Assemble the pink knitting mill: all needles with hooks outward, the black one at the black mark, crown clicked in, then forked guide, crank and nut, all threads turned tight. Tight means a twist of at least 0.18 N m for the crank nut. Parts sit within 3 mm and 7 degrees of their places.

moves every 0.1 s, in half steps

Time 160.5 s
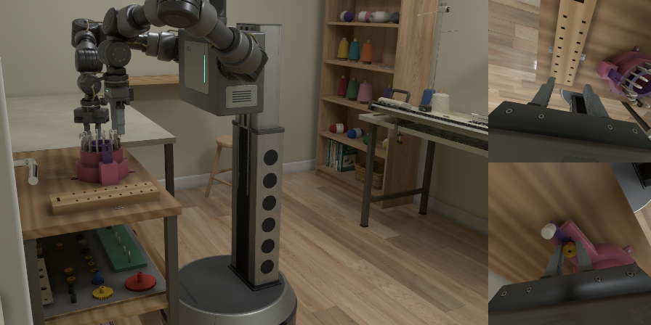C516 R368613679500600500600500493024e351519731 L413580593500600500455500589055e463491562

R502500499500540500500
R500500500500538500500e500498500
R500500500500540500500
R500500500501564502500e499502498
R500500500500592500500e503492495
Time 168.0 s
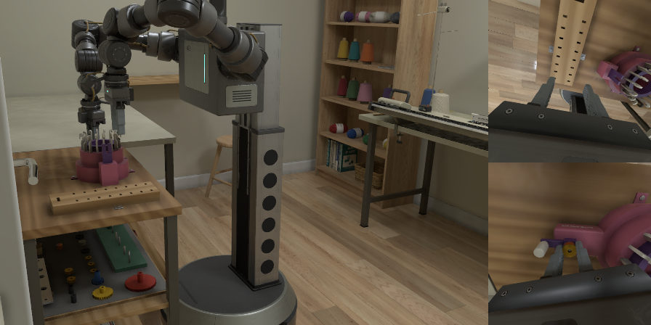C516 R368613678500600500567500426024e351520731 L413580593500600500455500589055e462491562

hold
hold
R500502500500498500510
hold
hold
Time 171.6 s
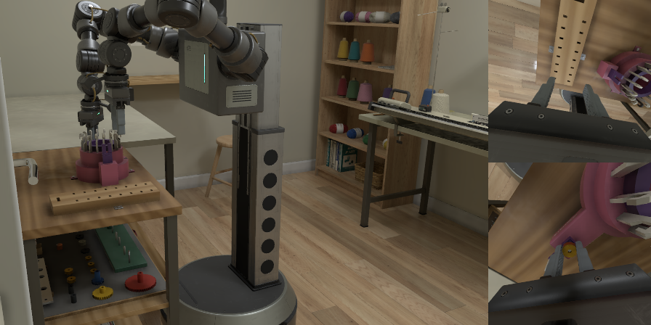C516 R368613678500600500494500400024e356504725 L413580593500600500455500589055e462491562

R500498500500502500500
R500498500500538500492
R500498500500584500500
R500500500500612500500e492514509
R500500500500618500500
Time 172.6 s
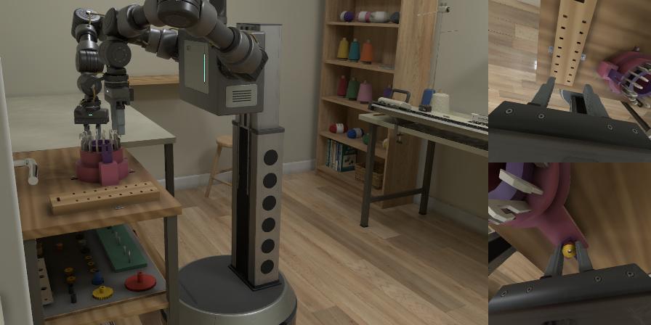C516 R368613678500600500400500503024e354511728 L413580593500600500455500589055e462491562

R501500502500616500500e497512503
R501500502500618500500
R501500502500616500500
R501500502500618500500
R501500502500618500500
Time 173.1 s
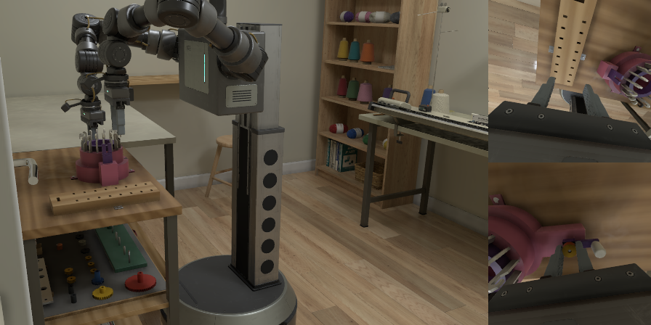C516 R368613678500600500453500588024e352515730 L413580593500600500455500589055e462491562

R502500499500620500500e497512503
R502500499500618500500
R502500499500618500500
R503500501500618500500
R503500501500616500500e499508503
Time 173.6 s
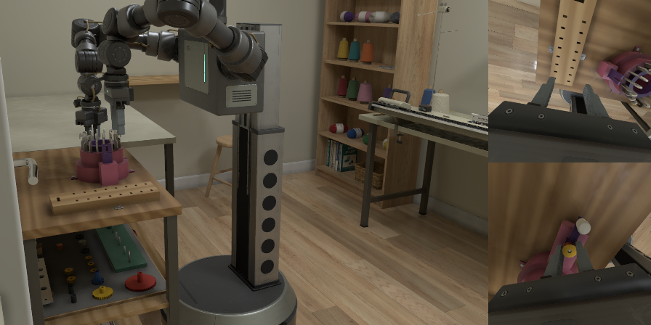C516 R368613678500600500545500589024e351519731 L413580593500600500455500589055e462491562

R502500499500618500500e503490495
R500500500500620500500e503490495
R500500500500618500500
R500500500500618500500
R502500499500616500500e501496497
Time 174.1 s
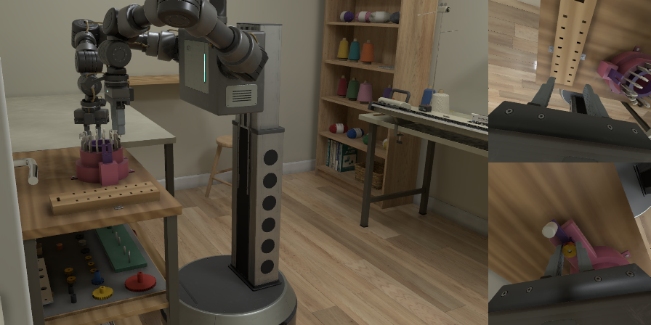C516 R368613678500600500600500495024e351520731 L413580593500600500455500589055e462491562

R500500500500620500500e503488495
R500500500500616500500
R500500500500580500500
R500500500500534500500
hold
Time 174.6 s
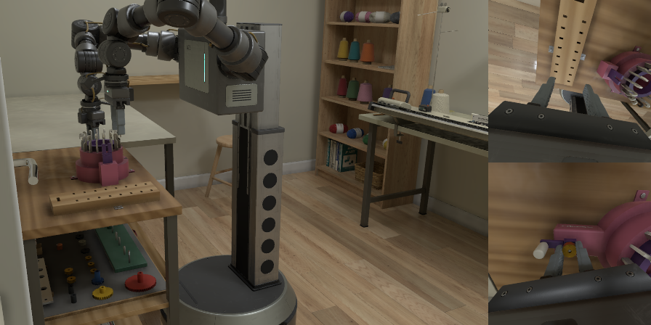C516 R368613678500600500567500426024e351520731 L413580593500600500455500589055e462491562

hold
R500500500500500500510
hold
hold
hold
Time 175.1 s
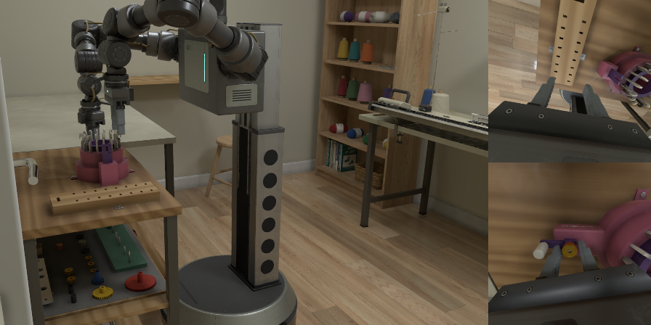C516 R368613678500600500566500425034e351520731 L413580593500600500455500589055e462491562

R503500501500496500500
R502500499500460500500e503486497
R500500500500414500500
R500498500500386500500
R500498500500382500500
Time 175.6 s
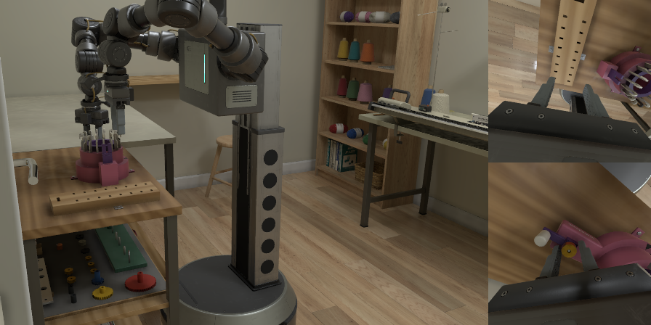C516 R368613678500600500594500467034e352518730 L413580593500600500455500589055e463491562

R501500502500378500500e505480494
R501500502500378500500
R500498500500378500500
R500500500500378500500
R498500501500378500500e506480492
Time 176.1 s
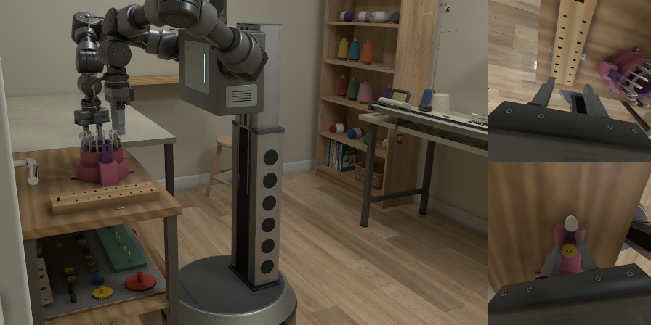C516 R368614679500600500565500576034e353514729 L413580593500600500455500589055e462491562

R500500500500378500500
R500498500500380500500
R502500499500378500500
R500500500500380500500e508480491
R500500500500378500500
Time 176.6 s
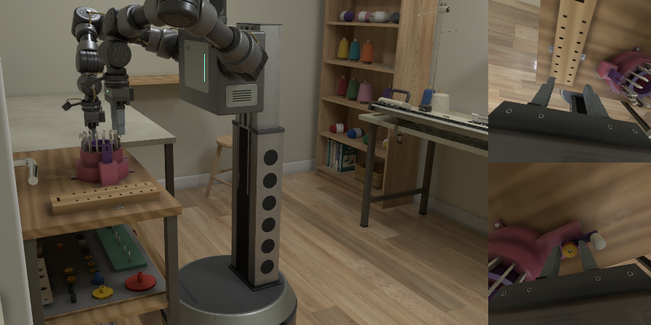C516 R368614678500600500463500593034e354509727 L413580593500600500455500589055e462491562

R501498502500378500500
R501500502500380500500e508482491
R500500500500380500500e503492497
R500500500500382500485
R500500500500418500500e497508503
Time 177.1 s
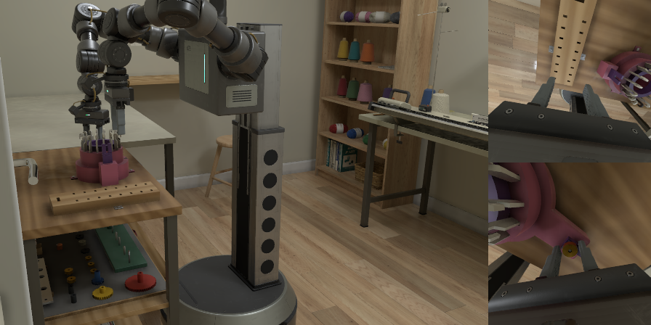C516 R368614678500600500402500522034e356506725 L413580593500600500455500589055e462491562

R500498500500464500500
hold
R502500499500502500500
R502500499500538500492
R502500499498582501500
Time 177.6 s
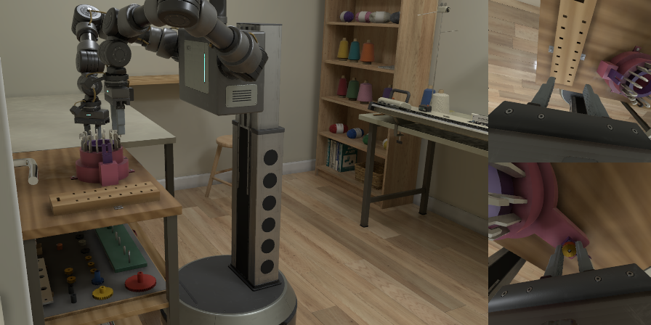C516 R368613679500600500403500523024e355507726 L413580593500600500455500589055e462491562

R500500500498608501500e494512508
R500500500500614500500
R500500500500614500500
R500500500500612500500
R500500500500590500500e495512506
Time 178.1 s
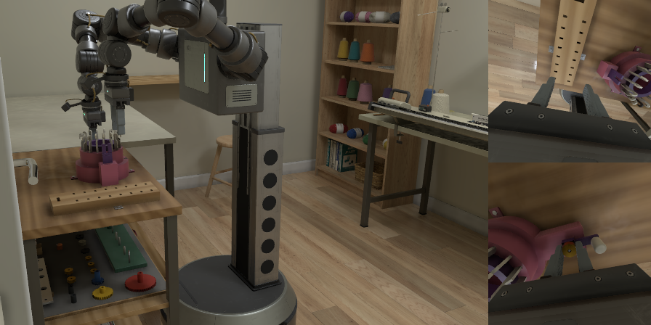C516 R368614678500600500458500591024e353512728 L413580593500600500455500589055e462491562

R500500500498560501500
R500500500498544501500
R500500500500538500500
R500500500500536500500
R500500500500540500500
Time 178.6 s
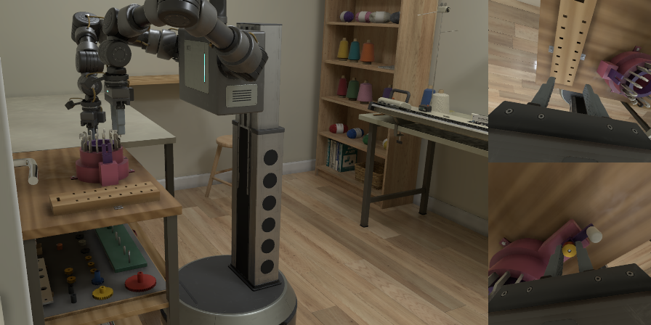C516 R368614678500600500504500600024e353513729 L413580593500600500455500589055e462491562

R500500500500562500500e497504505
R500500500500590500500
R500500500500608500500
R500500500498612501500e496512508
R501500502498594501500
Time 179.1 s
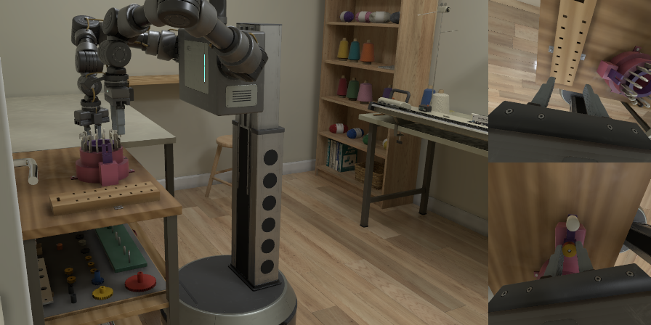C516 R368614678500600500577500563024e352516730 L413580593500600500455500589055e462491562

R501500502500566500500
R501500502500550500500
R501500502500546500500
R501500502500546500500
R501500502500544500500
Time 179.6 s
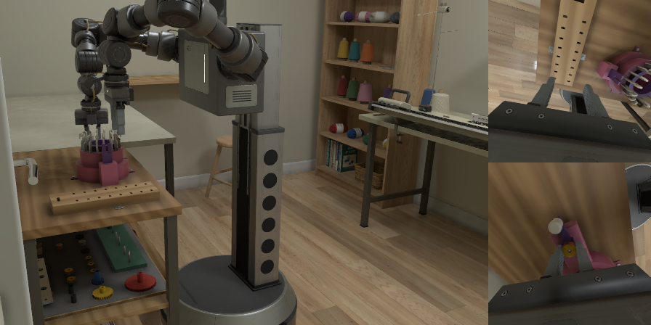C516 R368614678500600500597500523024e351518731 L413580593500600500455500589055e463491562

R501500502500544500500
R501500502500544500500e500500500
R501500502500546500500
R501500502500546500500
R501500502500546500500
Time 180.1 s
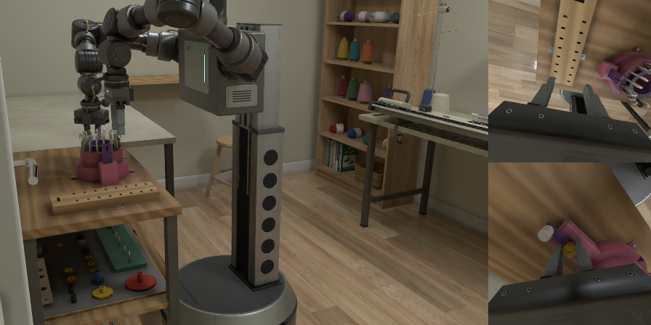C516 R368614678500600500599500486024e351520731 L413580593500600500455500589055e462491562

R500500500500494500500
hold
hold
hold
hold
R501500502500508500500
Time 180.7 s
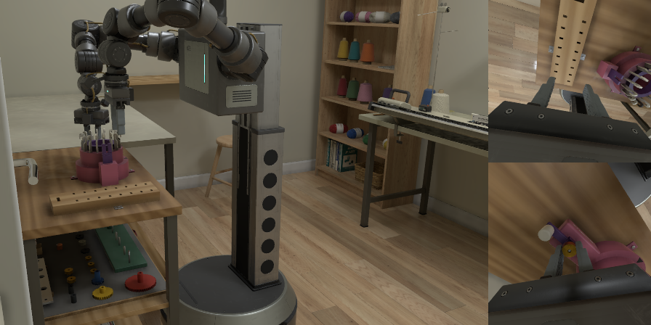C516 R368614678500600500599500488024e351520731 L413580593500600500455500589055e462491562

R501500502500516500500
R501500502500520500500
R500500500500518500500
R500500500500512500500
hold
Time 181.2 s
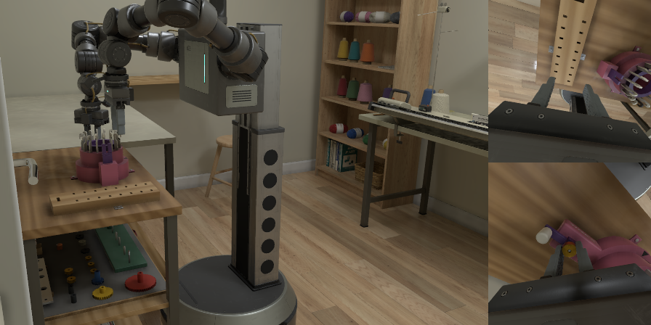C516 R368614678500600500597500477024e351521731 L413580593500600500455500589055e462491562

R500500500500504500500
hold
hold
R500500500500502500512
hold
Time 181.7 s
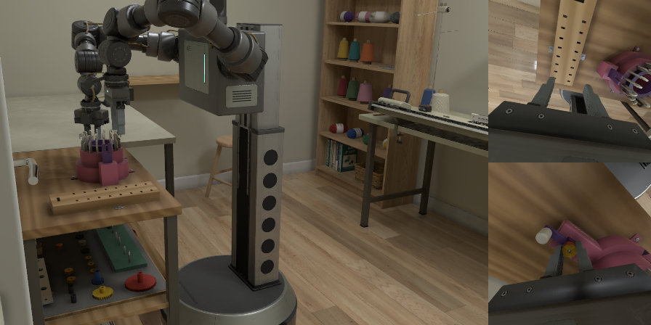C516 R368614678500600500597500476028e351521731 L413580593500600500455500589055e462491562

hold
hold
R501496502
R501480502e503480501
R500456500e509448501
R499426503e514420510
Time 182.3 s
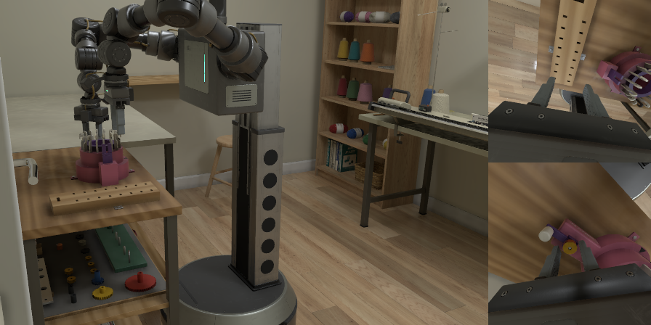C516 R368610678500600500597500475036e352516732 L413580593500600500455500589055e462491562

R497408511500500500519e515420522
R485410534e510432551
R472424559e510436572
R461442577e512442586
R457458585e510460593
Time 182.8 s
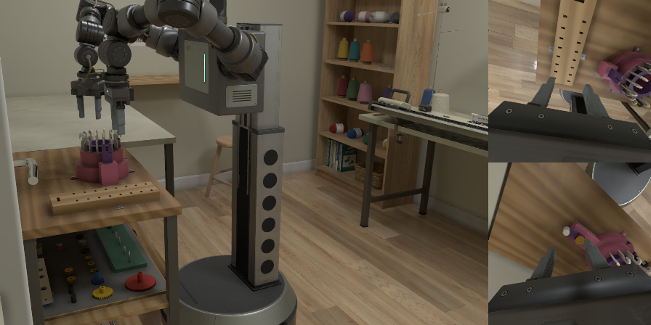C516 R363589689500600500597500475055e355497746 L413580593500600500455500589055e462491562

R459468584e510480591
R463474575e511488581
R473482555
R484488534
R493494517
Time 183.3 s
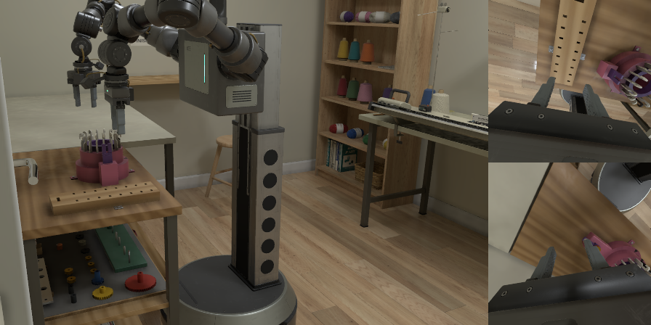C516 R355583706500600499597500475055e357494764 L413580594500600500455500589055e463491562

hold
hold
hold
hold
hold
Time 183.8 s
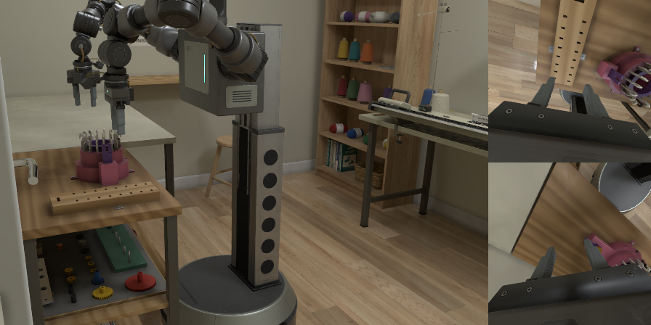C516 R354582707500600500597500475055e358494765 L413580593500600500455500589055e463491562

hold
hold
hold
hold
hold
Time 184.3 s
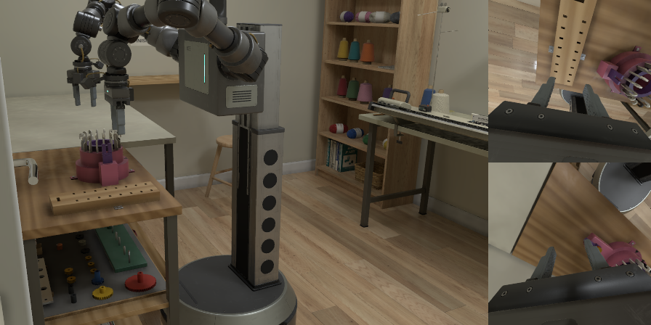C516 R354582707500600500597500475055e358494765 L413580593500600500455500589055e463491562

done
